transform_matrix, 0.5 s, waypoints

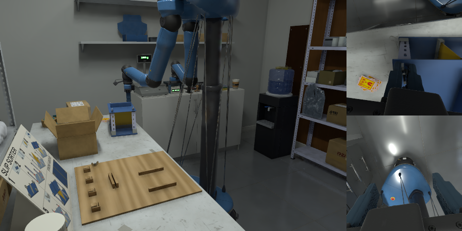R 259 -443 187, 0 0 -100, -78 -62 0, 94. L 490 -39 180, 0 -1 -100, -41 91 -1, 12. Base. Camera -352 1504 573, 30 -91 -28, -95 -31 0
right matrix: 0.622 -0.783 0.000 0.259 -0.783 -0.622 -0.002 -0.443 0.001 0.001 -1.000 0.187; gripper: 0.094
left matrix: -0.911 -0.413 0.000 0.490 -0.413 0.911 -0.007 -0.039 0.003 -0.006 -1.000 0.180; gripper: 0.012
base: 0.000 0.000 0.000

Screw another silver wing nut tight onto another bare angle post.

right matrix: 0.622 -0.783 0.000 0.260 -0.783 -0.622 -0.002 -0.442 0.001 0.001 -1.000 0.187
left matrix: -0.930 0.368 0.001 0.490 0.368 0.930 -0.006 -0.038 -0.003 -0.005 -1.000 0.178; gripper: 0.043
